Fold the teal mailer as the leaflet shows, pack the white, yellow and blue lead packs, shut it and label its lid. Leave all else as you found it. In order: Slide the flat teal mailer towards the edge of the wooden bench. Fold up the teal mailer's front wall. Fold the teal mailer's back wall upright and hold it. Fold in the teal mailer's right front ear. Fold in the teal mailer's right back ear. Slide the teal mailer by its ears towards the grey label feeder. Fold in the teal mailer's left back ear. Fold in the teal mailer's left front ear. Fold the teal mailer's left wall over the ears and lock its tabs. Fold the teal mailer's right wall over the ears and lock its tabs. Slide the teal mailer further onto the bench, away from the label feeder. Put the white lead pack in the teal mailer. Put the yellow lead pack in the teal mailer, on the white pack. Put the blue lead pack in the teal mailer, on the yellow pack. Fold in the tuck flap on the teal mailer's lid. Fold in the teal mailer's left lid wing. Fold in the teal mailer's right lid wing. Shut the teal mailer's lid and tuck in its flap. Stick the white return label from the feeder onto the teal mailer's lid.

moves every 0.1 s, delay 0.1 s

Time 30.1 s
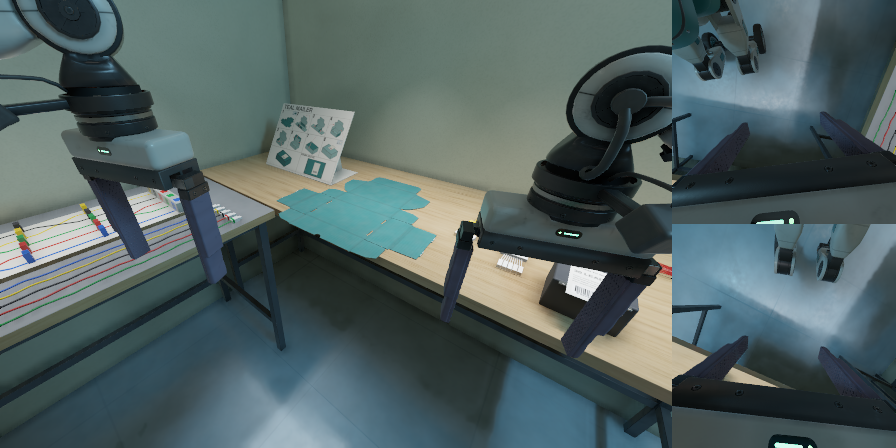C532 R550570305500600500407500536128e603514254 L442556321500600500407500536128e382495276 E521531

hold
B500500503
B500500510
B500500519
B500500528
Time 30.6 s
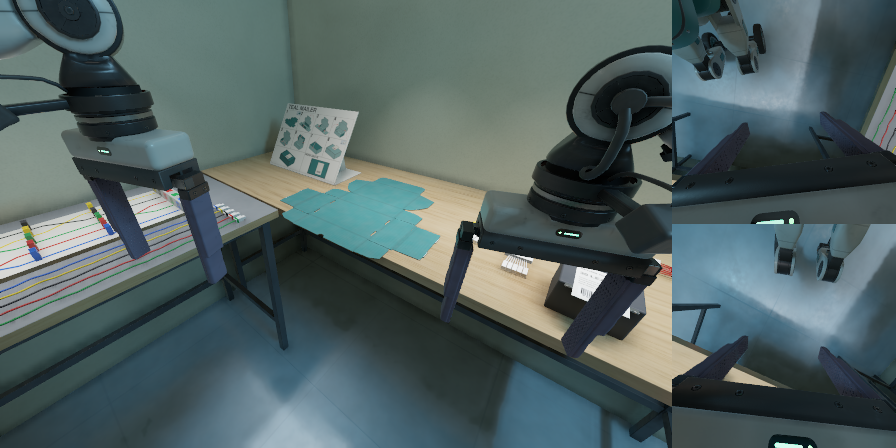C532 R549570305500600500407500536128e604514253 L442556321500600500407500536128e382495277 E521531

R499500500 L499500500 B500500538
B501500546
B501500554
R500500501 B501500560
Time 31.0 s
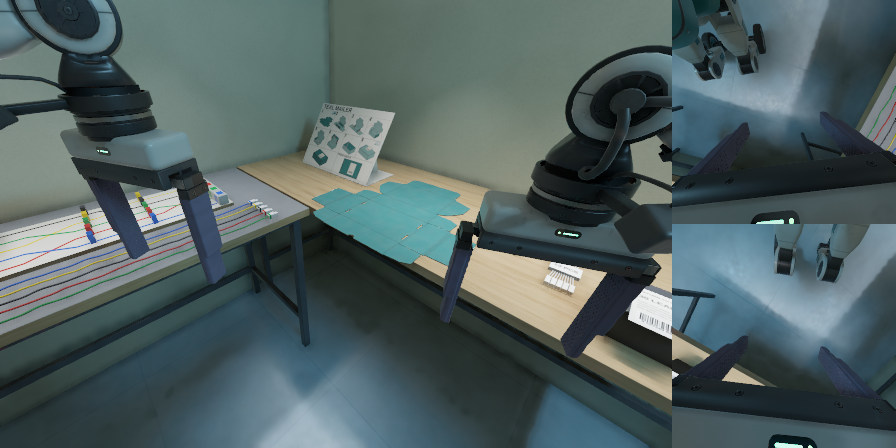C532 R549570305500600500407500536128e604514251 L442556321500600500407500536128e383496279 E521531

L499500499 B500500566
R499500500 B500500571
B501500575
B501500578
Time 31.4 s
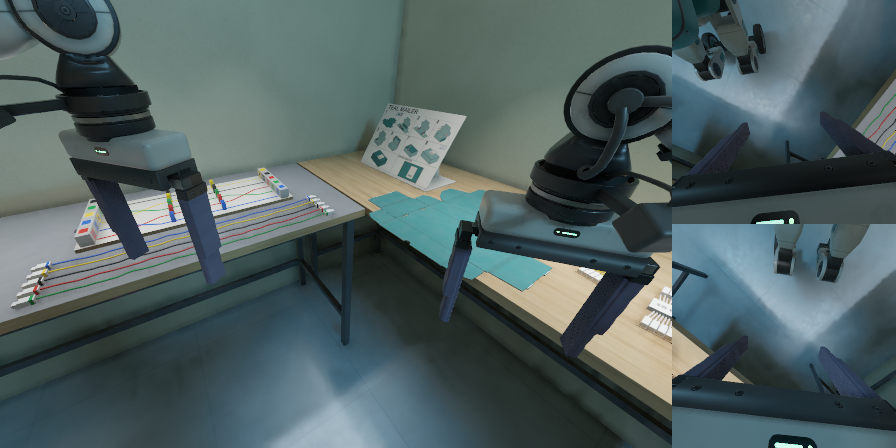C532 R549570305500600500407500536128e604514251 L441556321500600500407500536128e383496279 E521531

B501500579
B501500579
B501500579
B500500577
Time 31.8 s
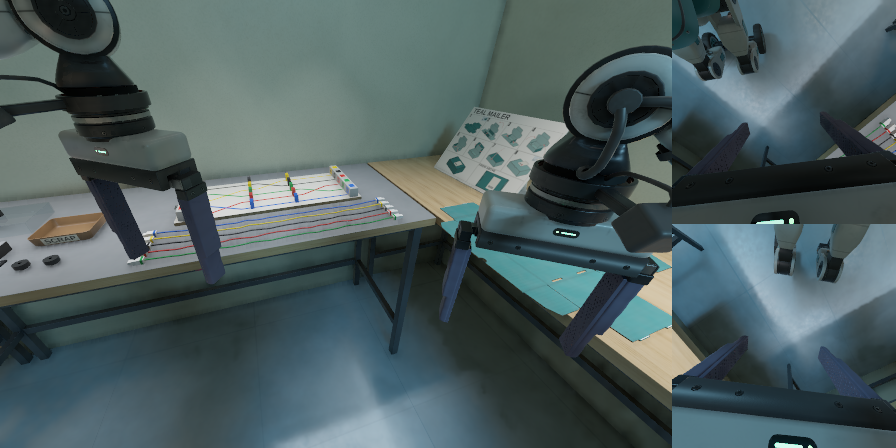C532 R549570305500600500407500536128e604514250 L441556321500600500407500536128e383496279 E521531

B500500573
B501500569
B501500564
B501500557
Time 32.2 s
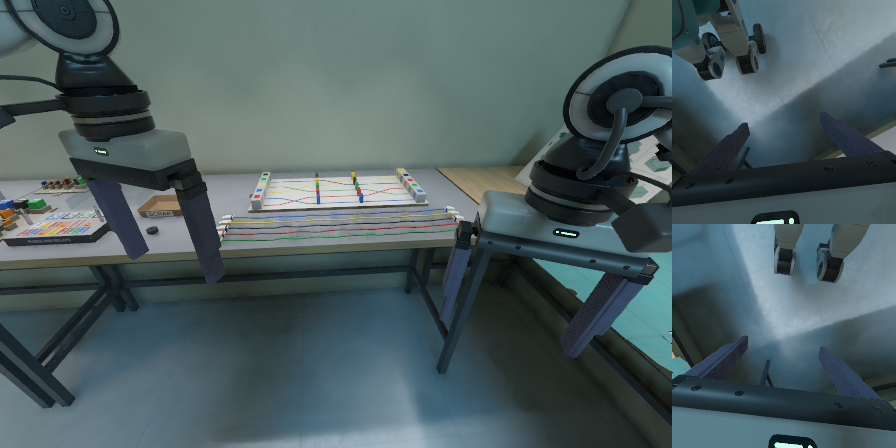C532 R549570305500600500407500536128e604514251 L442556321500600500407500536128e383496279 E521531

B500500550
R501500500 B500500542
L501500500 B500500534
B501500525
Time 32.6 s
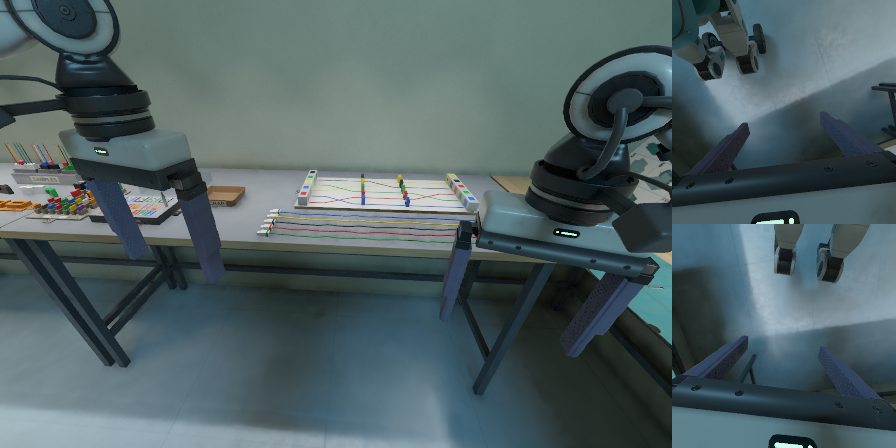C532 R549570305500600500407500536128e604514252 L442556321500600500407500536128e382496278 E521531

B500500515
R501500499 L501500501 B501500506
B505500501
B513500499
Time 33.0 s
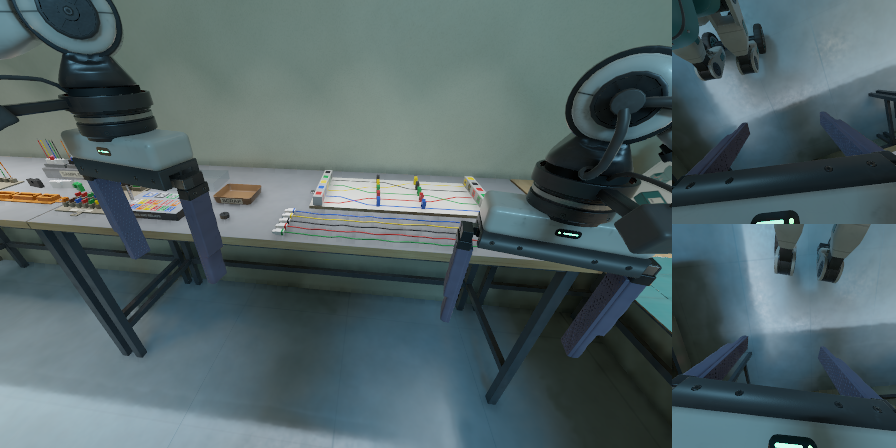C532 R550570305500600500407500536128e603514254 L442556321500600500407500536128e382496276 E521531

B522500500
B532500500
B541500500
B548500500
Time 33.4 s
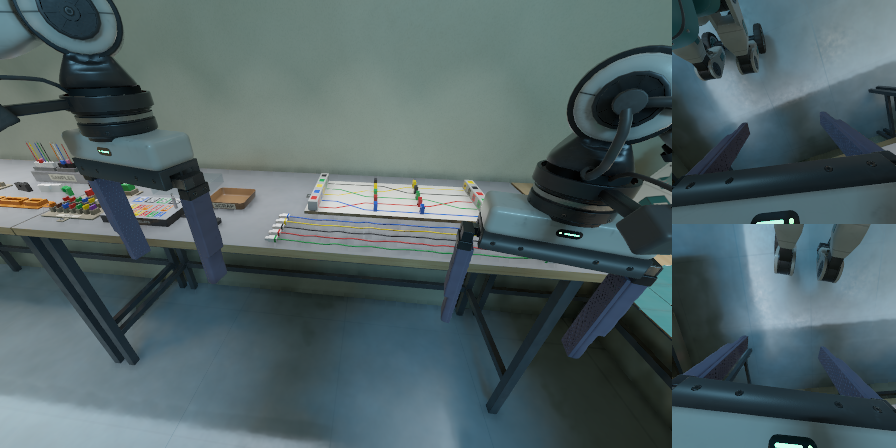C532 R550570305500600500407500536128e603514252 L442556321500600500407500536128e381495275 E521531

B554500500
L500500500 B559500500
B563500500
B566500500
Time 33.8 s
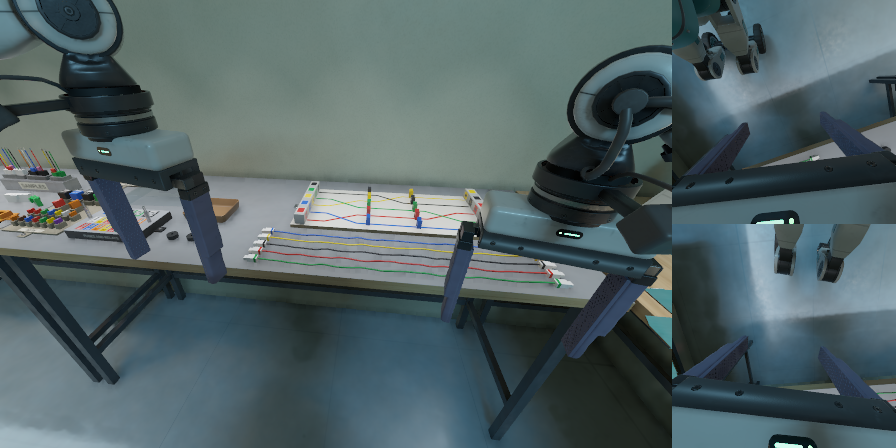C532 R550570305500600500407500536128e602514250 L442556321500600500407500536128e380495273 E521531

B568500500
B568500500
B566500500
B564500500
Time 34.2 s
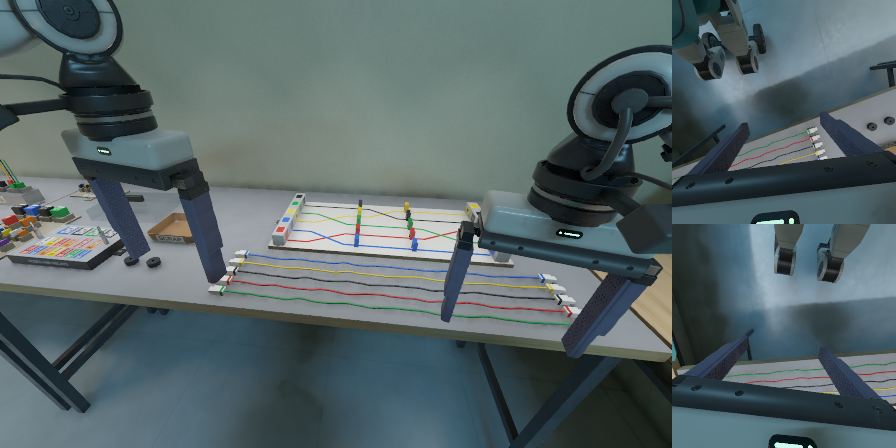C532 R550570305500600500407500536128e602514250 L442556321500600500407500536128e380495273 E521531

B560500500
B555500500
B549500500
B543500500
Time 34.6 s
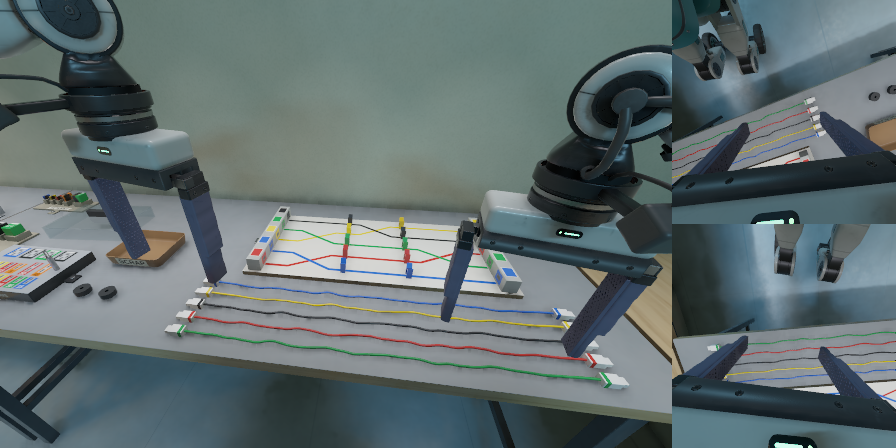C532 R550570305500600500407500536128e602514251 L442556321500600500407500536128e381495274 E521531

B535500500
B526500500
B516500500
B507500500
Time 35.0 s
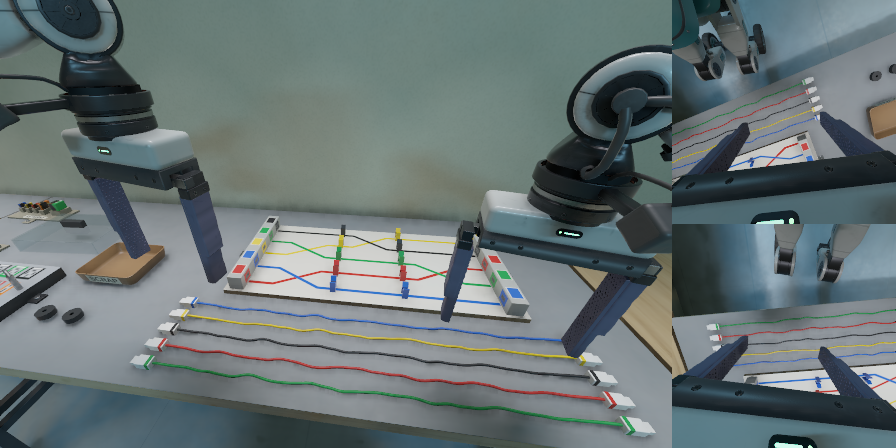C532 R549570304500600500407500536128e603514252 L442556321500600500407500536128e381495275 E521531

B501500497
B500500491
B501500484
B502500477
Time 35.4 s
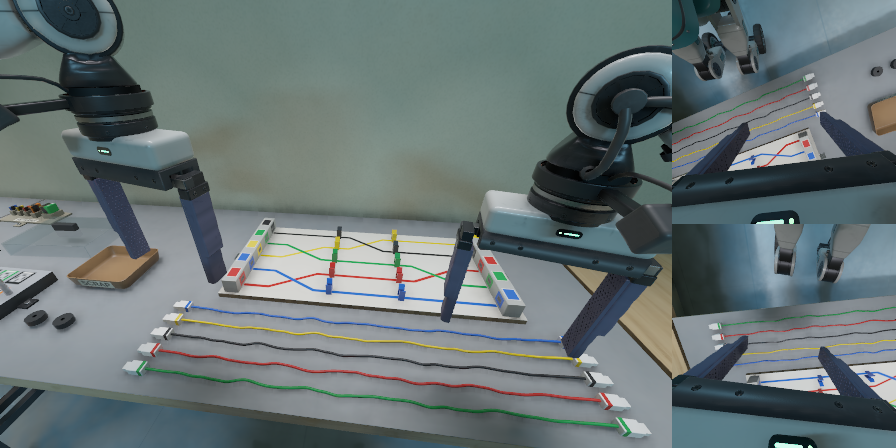C532 R550570305500600500407500536128e603514254 L442556321500600500407500536128e381495276 E521531

B503500470
L501500500 B503500463
R501500500 B504500456
B504500450
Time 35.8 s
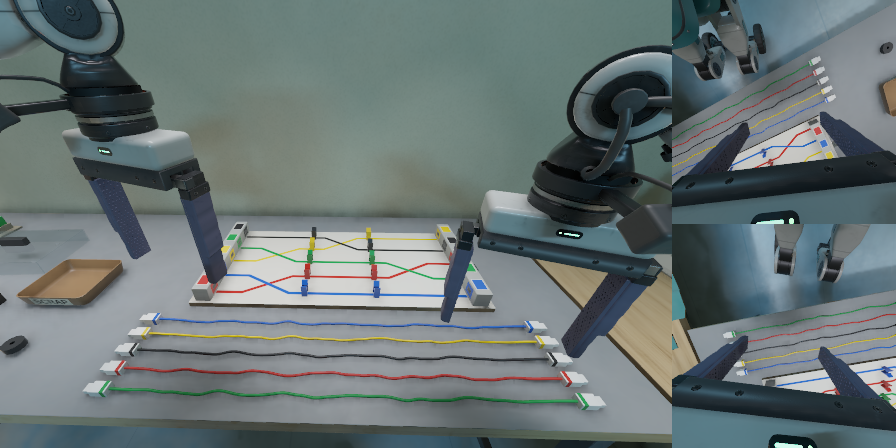C532 R550570305500600500407500536128e603514255 L442556321500600500407500536128e381495274 E521531

B504500445
B504500440
B505500435
B505500430
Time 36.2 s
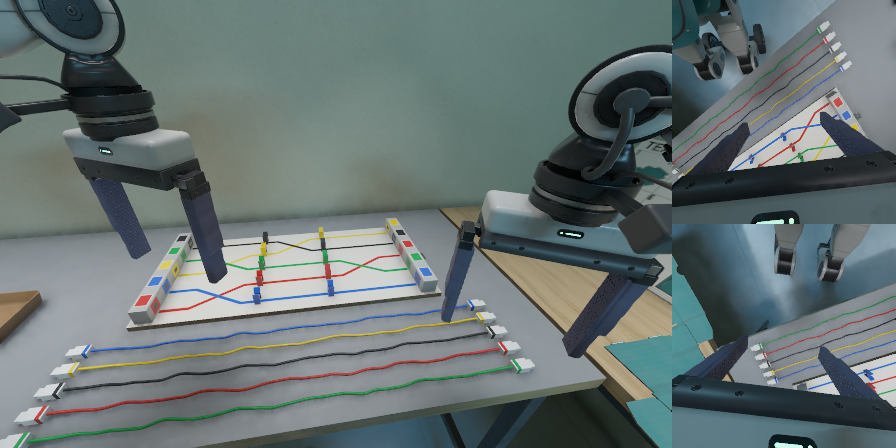C532 R550570305500600500407500536128e602514256 L442556321500600500407500536128e380495274 E521531

L501500501 B505499427
R501500499 B506499424
B506500421
B506500419
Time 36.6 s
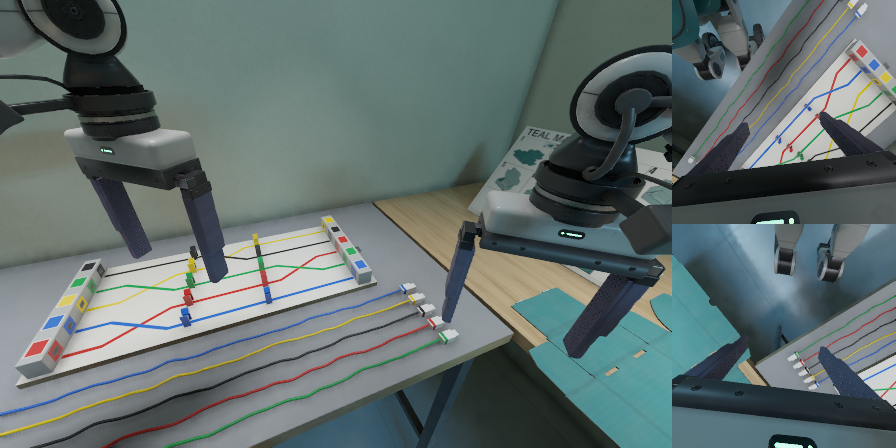C532 R550570304500600500407500536128e602514256 L442556321500600500407500536128e380495273 E521531

B506500418
R500500500 B506499418
B506499418
B506499419
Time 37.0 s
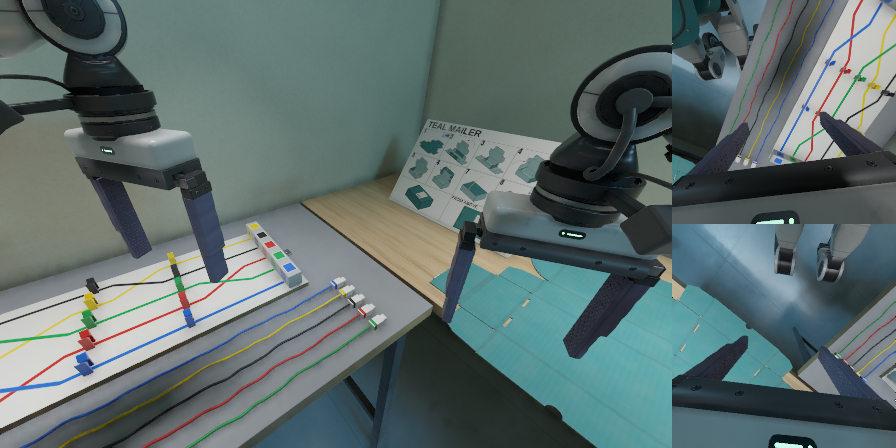C532 R550570304500600500407500536128e602514256 L442556321500600500407500536128e380495273 E521531

B506500420
B506500422
B505500424
B505499428
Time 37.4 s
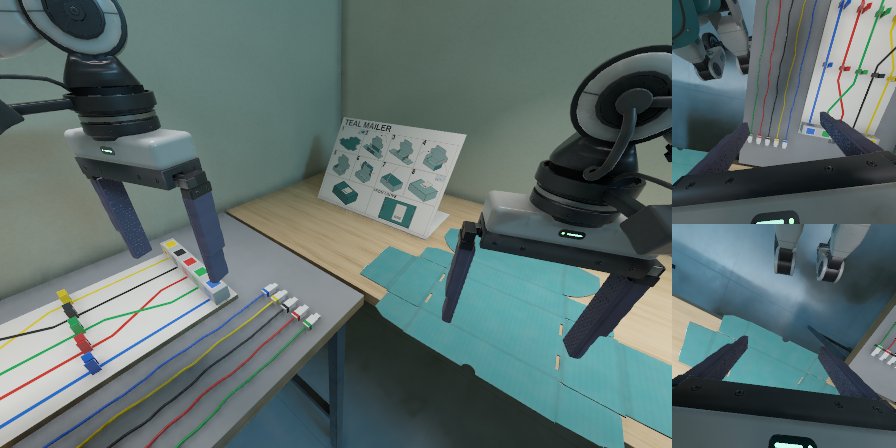C532 R550570304500600500407500536128e602514256 L442556321500600500407500536128e380495273 E521531

B505499432
B505500436
B504500440
L499500499 B504500446
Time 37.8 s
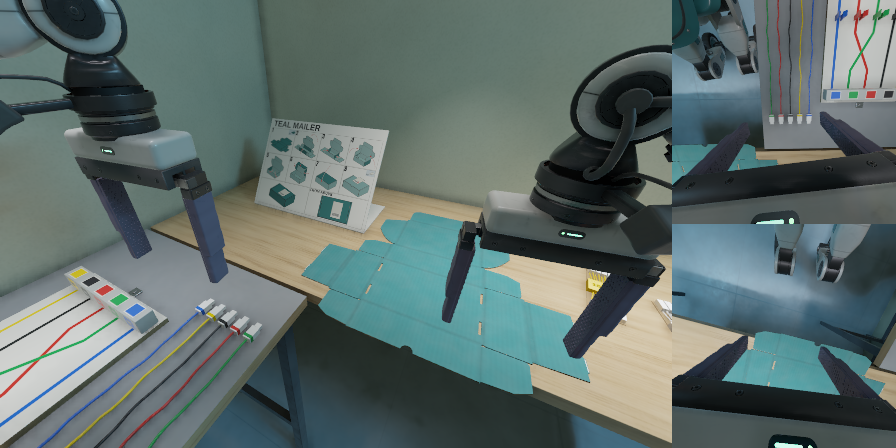C532 R550570304500600500407500536128e603514256 L442556321500600500407500536128e381495274 E521531

R500500500 B504500452
B503500458
B502500465
R499500500 B502500472
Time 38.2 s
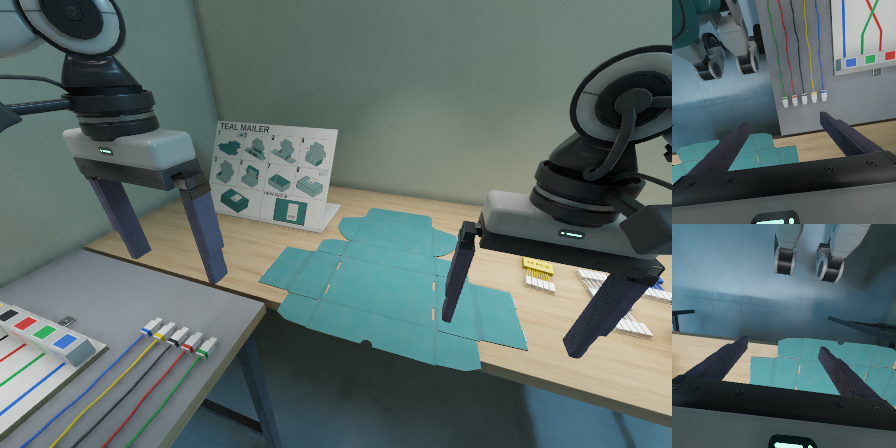C532 R550570304500600500407500536128e603514255 L442556321500600500407500536128e381495275 E521531

L499500500 B502500478
B501500485
B500500493
hold
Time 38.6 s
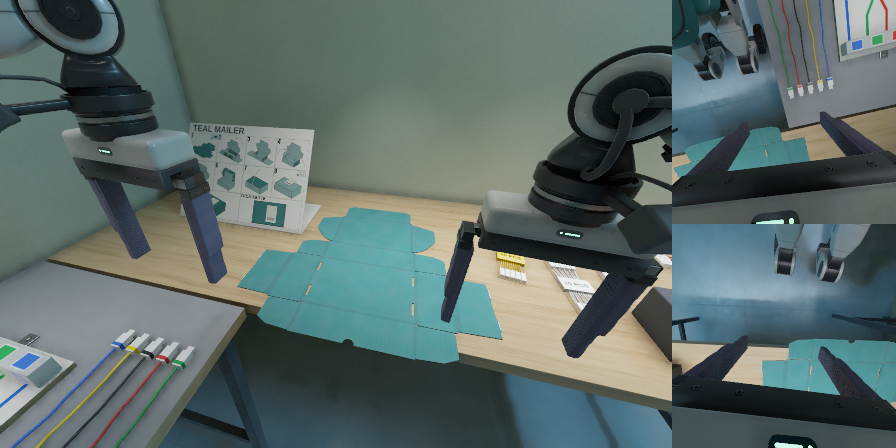C532 R550570305500600500407500536128e603514254 L442556321500600500407500536128e382495276 E521531

hold
hold
hold
R500501500 L500501500
R500506500e500506500 L500506500e500506500
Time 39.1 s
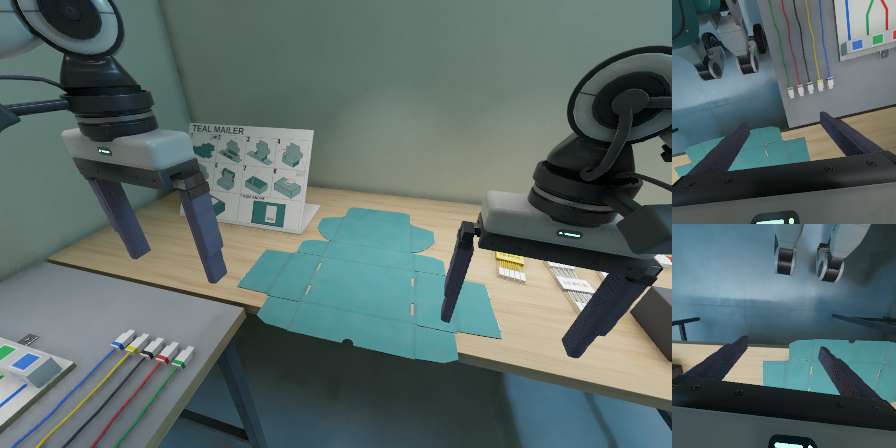C532 R550570305500600500407500536128e603514254 L442556321500600500407500536128e382495277 E521531

R500513500e500513500 L500513500e500513500
R500516500e500517500 L500516500e500517500
R500514500e500515500 L500514500e500515500
R500508500 L500507500e500508500
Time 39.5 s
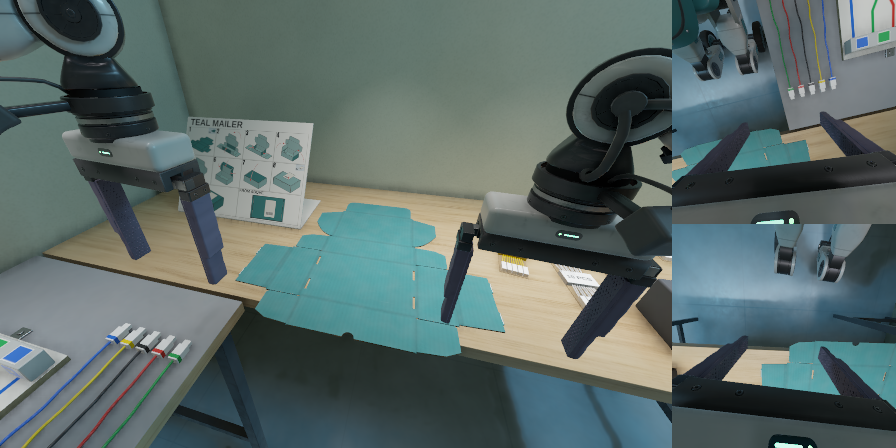C532 R550570304500600500407500536128e604514254 L442556321500600500407500536128e382495277 E521531

hold
L500500500
R500500500
hold
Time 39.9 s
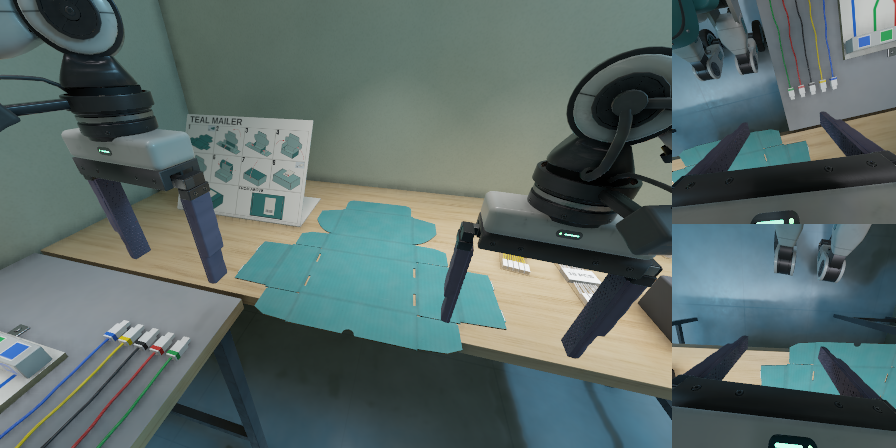C532 R550570305500600500407500536128e604514254 L442556321500600500407500536128e382495277 E521531

E499501
E486510
E461528
E437547
E427554
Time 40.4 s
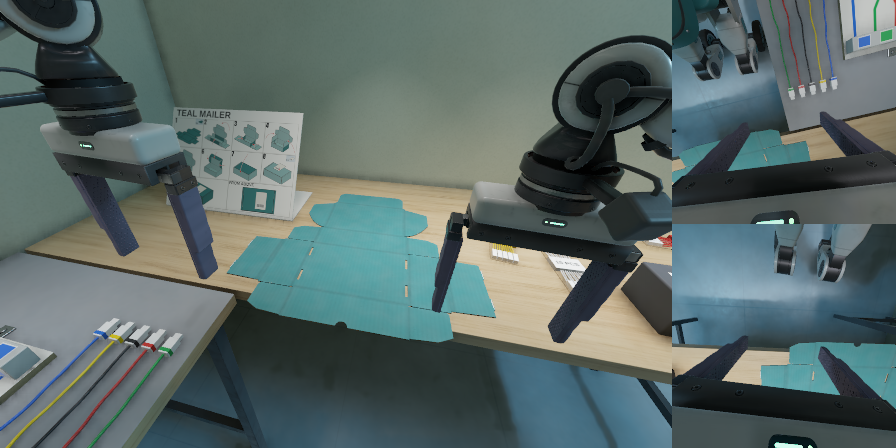C534 R545569308500600500405500530128e602514260 L437555318500600500405500530128e379495270 E517534

E440545
hold
hold
hold
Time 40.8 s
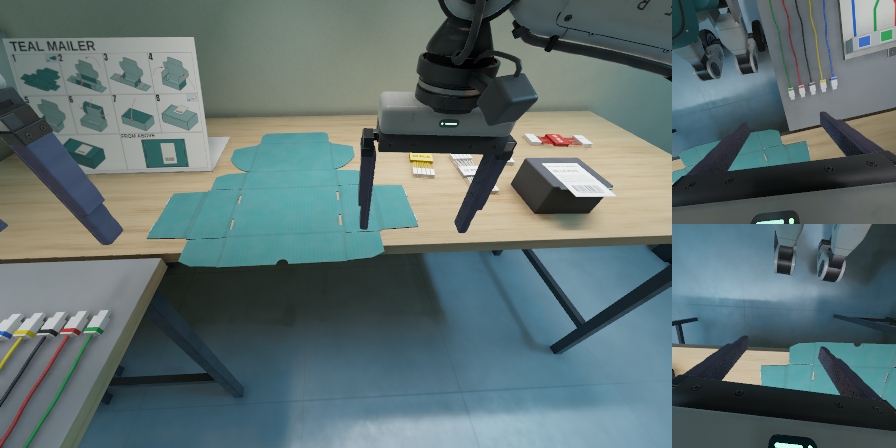C545 R523565320500600500400500504128e590510289 L415551302500600500400500504128e372491241 E502545

hold
hold
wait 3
L498500504502500500500
L495499509504500500500
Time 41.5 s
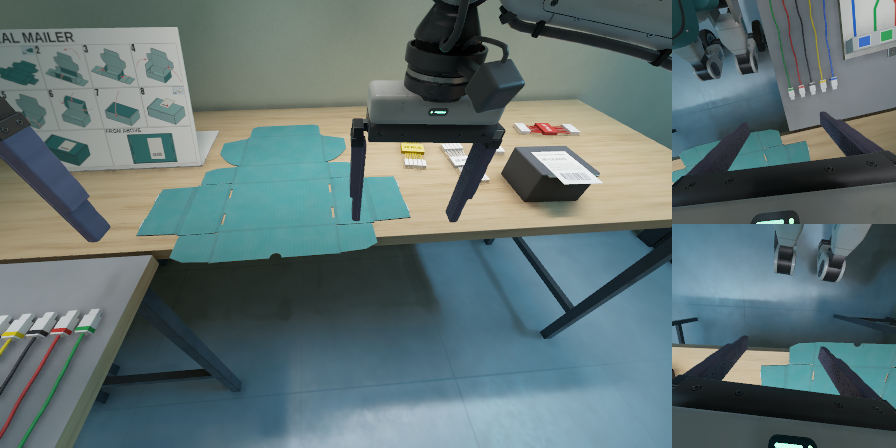C546 R521565321500600500400500502128e589509291 L414551301500600500400500502128e372490239 E501546

L491497516507500500500e498502495
L487495523510501500500e497503492
L482493528513501500500e496505490
L477491533516501501500e494507488
